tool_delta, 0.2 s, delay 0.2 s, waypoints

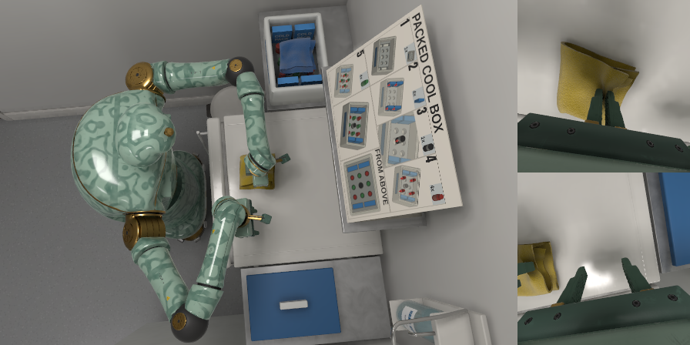R -15 1181 85, 32 94 -5, 9 -9 -99, 60. L 1 1233 251, -1 100 0, 8 0 -100, 7. Base. Camera 1277, 0 98 21, 100 0 0

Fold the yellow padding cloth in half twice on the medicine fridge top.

R500500500498500500500 L501503496500501499497
